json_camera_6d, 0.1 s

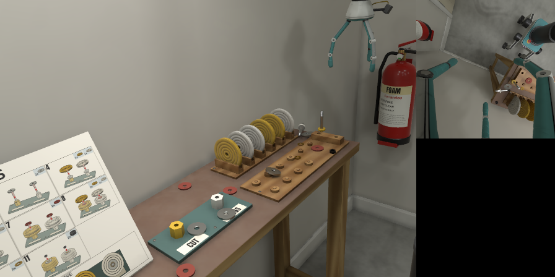R 506 -255 1232, 10 91 39, -75 33 -57, 154, tips 0 -83 200, 72 42 200, -72 42 200. Base. Camera 515, -10 -91 -39
{"arm": {"position": [0.506, -0.255, 1.232], "rotation": [0.649, 0.236, -0.724, -0.754, 0.330, -0.568], "gripper": 0.154, "thumb": [0.000, -0.083, 0.200], "index": [0.072, 0.042, 0.200], "middle": [-0.072, 0.042, 0.200]}, "base": [0.000, 0.000, 0.000]}

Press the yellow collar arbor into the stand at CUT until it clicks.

{"arm": {"position": [0.506, -0.255, 1.232], "rotation": [0.648, 0.237, -0.724, -0.754, 0.331, -0.567], "gripper": 0.135, "thumb": [0.000, -0.072, 0.200], "index": [0.063, 0.037, 0.200], "middle": [-0.063, 0.037, 0.200]}, "base": [0.000, 0.000, 0.000]}
